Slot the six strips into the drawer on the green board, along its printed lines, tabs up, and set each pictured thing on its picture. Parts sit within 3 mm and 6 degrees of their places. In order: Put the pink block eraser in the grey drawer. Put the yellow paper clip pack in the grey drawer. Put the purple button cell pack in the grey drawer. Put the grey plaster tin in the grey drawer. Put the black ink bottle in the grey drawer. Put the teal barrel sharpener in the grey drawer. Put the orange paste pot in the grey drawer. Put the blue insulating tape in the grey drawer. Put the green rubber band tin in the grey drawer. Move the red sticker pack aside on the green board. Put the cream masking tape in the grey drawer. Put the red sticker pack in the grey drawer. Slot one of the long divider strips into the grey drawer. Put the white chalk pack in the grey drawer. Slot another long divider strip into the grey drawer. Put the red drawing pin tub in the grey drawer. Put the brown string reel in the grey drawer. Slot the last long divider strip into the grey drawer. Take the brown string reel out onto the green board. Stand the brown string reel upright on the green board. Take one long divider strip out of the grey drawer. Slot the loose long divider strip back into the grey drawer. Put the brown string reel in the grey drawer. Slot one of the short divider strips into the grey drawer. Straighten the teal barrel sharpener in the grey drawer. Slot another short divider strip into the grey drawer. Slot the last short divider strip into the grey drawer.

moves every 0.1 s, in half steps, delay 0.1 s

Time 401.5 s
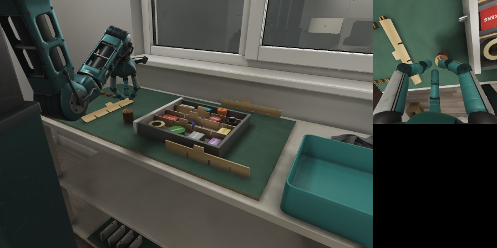C526 R443574461497598520518520404015t500484652i514508653m486508652e429548376

Rt500495500i504502500m496502500
R500502500t500490500i509505500m491505500
R500504500t500485500i513508500m487508500
R500506500t500484500i514508500m485509500
R500508500i510506500
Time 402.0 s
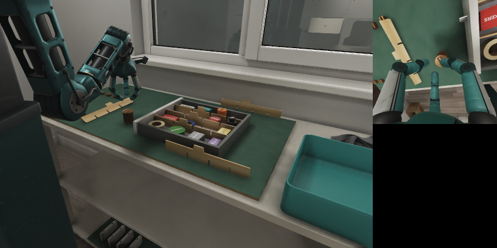C526 R443574461497598520518520404039t500471653i524514653m477514652e429548375

R500508500
R498506502
R498506502
R500506500
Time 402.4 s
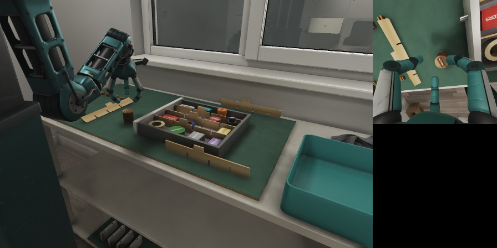C526 R443576462497598520518520404056t500463653i531518653m468518652e429548375

R500508500
R500508500
R500506500
R500506500
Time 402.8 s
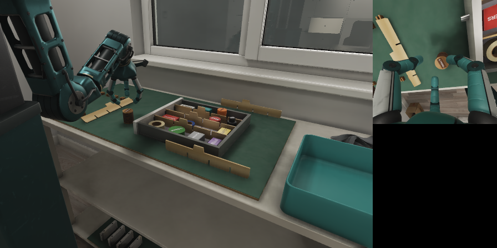C526 R443577462497598520518520404057t500463653i531518653m468519652e429548375

R500506500
R498508500
R498510500
R500522500
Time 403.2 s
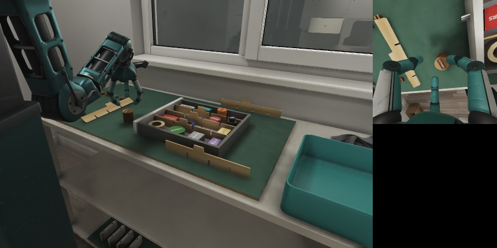C526 R443579462497598520518520404057t500463653i531518653m468519652e429548374

R500536502
R500542500
R500536500502500500500
R500526500
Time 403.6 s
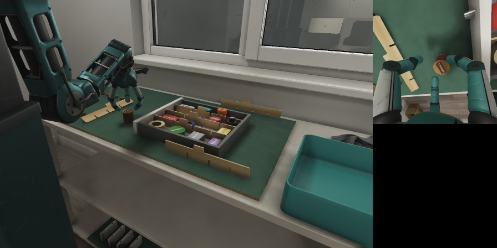C526 R443586462496598520518520404057t500463653i531518653m468519652e428548372

R500516500
R500506500
R500502500
hold
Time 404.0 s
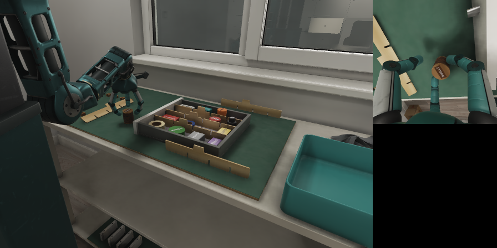C526 R443589462497598521518521404057t500463653i531518653m468519652e428548371

hold
Ri496498501m503498501
hold
Ri496498500m504498500
Ri495497499m505497500
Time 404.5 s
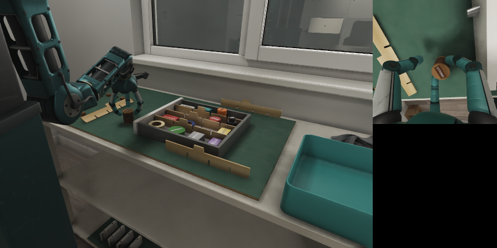C526 R443589462497598521518521404051t500463653i528516653m471517653e428548371

Ri495497499m505497500
Ri495497500m505497500
Ri495497499m506497499
Ri494497499
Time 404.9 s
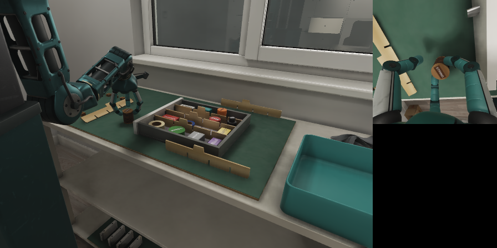C526 R443589462497598521518521404048t500463653i526515654m473515654e428548371

Ri493496498
hold
hold
R500496500i493496498
R500488500
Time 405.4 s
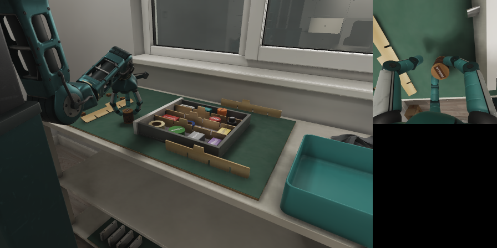C526 R443588462497598521518521404048t500463653i525515654m473515654e428548371

R500472500
R502454500
R507432503
R517420506498504502500
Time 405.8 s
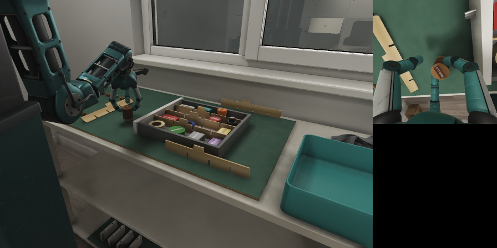C526 R443582462497598521518521404048t500463653i525514654m473516654e429548374

R551436515498512502500
R584466522500522500500
R605490523500526500500
R610496518500526500500
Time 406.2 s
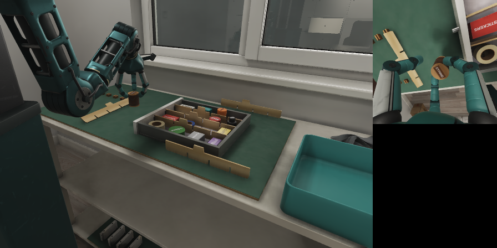C526 R455571465498598521508521403048t500463653i525514654m473516654e434546382

R611498512500526498500
R610500506500526498500
R609500500500526498500
R610500494500526498500
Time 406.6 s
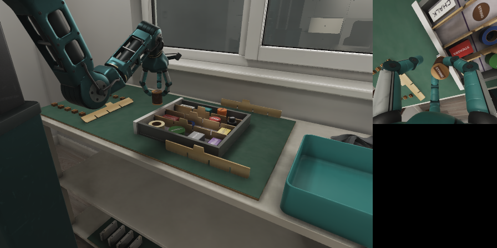C526 R478571467501598521490521403048t500463653i525514654m473516654e442543388

R609500488500526498500
R608502482500524498500
R604506478500524498500
R593510476500520498500
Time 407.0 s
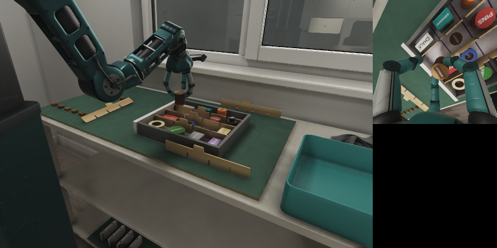C526 R503571464506598520471521407048t500463653i525514654m473516654e451540391

R564514480500514500500
R535512489500508500500
R514508496500504498500
hold
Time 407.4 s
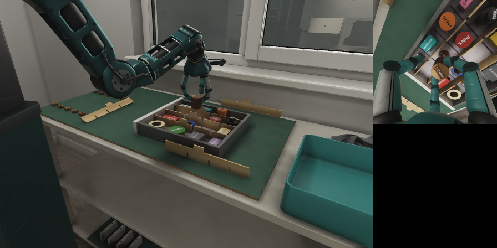C526 R512574462507598519464520409048t500463653i525514654m473516654e455538391

hold
hold
R500508498
R499520496502500500500
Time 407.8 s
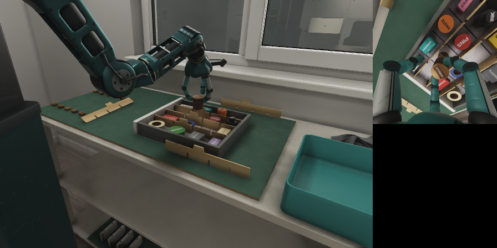C526 R513574461508598519464521409048t500463653i525514654m473516654e455539391

R499536496
R500546498
R500548498500502500500
R500540500
